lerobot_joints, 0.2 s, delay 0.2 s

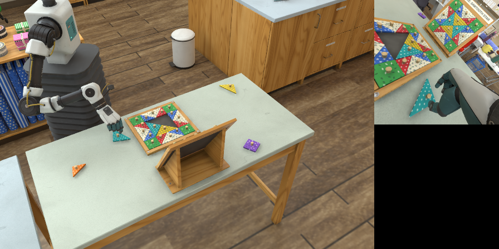R joints -14 39 126 10 -80 51, 373 -389 61, 0 0 -100, 87 -49 0, 22, tips 15 21 124, 15 73 125, 7 43 74, -10 40 66, -21 39 59. Torso joints 403. Base. Camera 908 -1519 1182, -12 73 -68, 99 14 -2
{"j1.pos": -14.3, "j2.pos": 39.4, "j3.pos": 125.9, "j4.pos": 10.0, "j5.pos": -80.0, "j6.pos": 51.2, "grip.pos": 23, "thumb_x.pos": 15.2, "thumb_y.pos": 20.8, "thumb_z.pos": 124.3, "index_x.pos": 15.0, "index_y.pos": 73.0, "index_z.pos": 125.3, "middle_x.pos": 6.6, "middle_y.pos": 43.4, "middle_z.pos": 74.0, "ring_x.pos": -10.1, "ring_y.pos": 40.4, "ring_z.pos": 66.0, "little_x.pos": -21.3, "little_y.pos": 39.1, "little_z.pos": 59.4, "t1.pos": 403.4, "forward.pos": 0.0, "left.pos": 0.0, "turn_left.pos": 0.0}

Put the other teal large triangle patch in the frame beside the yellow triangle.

{"j1.pos": -14.2, "j2.pos": 36.8, "j3.pos": 123.9, "j4.pos": 8.3, "j5.pos": -78.4, "j6.pos": 49.3, "grip.pos": 16, "thumb_x.pos": 15.2, "thumb_y.pos": 25.8, "thumb_z.pos": 124.3, "index_x.pos": 15.0, "index_y.pos": 68.0, "index_z.pos": 125.3, "middle_x.pos": 6.6, "middle_y.pos": 43.5, "middle_z.pos": 73.7, "ring_x.pos": -10.2, "ring_y.pos": 40.2, "ring_z.pos": 65.3, "little_x.pos": -21.0, "little_y.pos": 39.0, "little_z.pos": 59.5, "t1.pos": 403.4, "forward.pos": 0.0, "left.pos": -0.1, "turn_left.pos": 0.0}
